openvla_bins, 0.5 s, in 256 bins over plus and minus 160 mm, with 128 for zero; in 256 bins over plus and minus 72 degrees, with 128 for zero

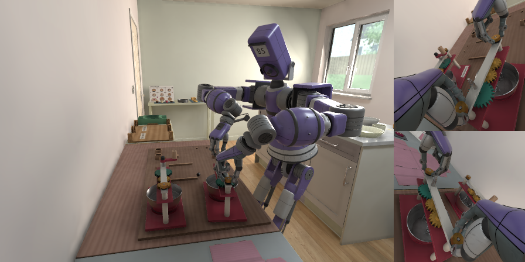R 102 101 970, 0 96 27, -72 19 -67, 18, tips 14 30 124, 25 62 125, 6 63 126, -10 42 56. L 111 165 749, 1 96 27, 83 15 -54, 19, tips 16 -30 124, 24 -64 125, 6 -64 125, -10 -42 56. Base. Camera 542, 0 -96 -28

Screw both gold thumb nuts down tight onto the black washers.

128 128 128 128 145 133 55 127 115 131 130 136 130 128 135 131 128 127 128 128 129 128 129 145 133 58 127 140 131 129 121 130 128 122 130 128 128 128 128 128 128
